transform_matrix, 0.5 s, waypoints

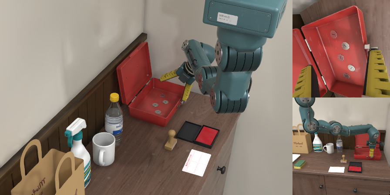R 417 307 883, 1 50 -86, -3 -86 -50, 92. Base. Camera -1184 -191 1995, 77 29 -57, 39 -92 5
matrix: 1.000 -0.026 0.010 0.417 -0.028 -0.864 0.503 0.307 -0.004 -0.503 -0.864 0.883; gripper: 0.092
base: 0.000 0.000 0.000

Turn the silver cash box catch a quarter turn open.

matrix: 1.000 -0.026 0.012 0.430 -0.028 -0.864 0.503 0.306 -0.003 -0.503 -0.864 0.865
